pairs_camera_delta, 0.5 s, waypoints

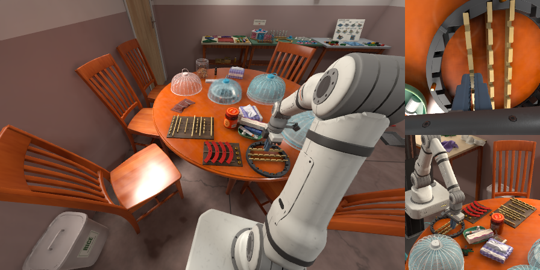R 335 70 708, -1 77 63, -6 63 -77, 5. Camera 597, 0 -68 -73

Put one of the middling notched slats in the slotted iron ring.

position x=-1 y=+8 z=+5 rotation rx=+7.6 ry=+0.2 rz=-0.3 grip=-5
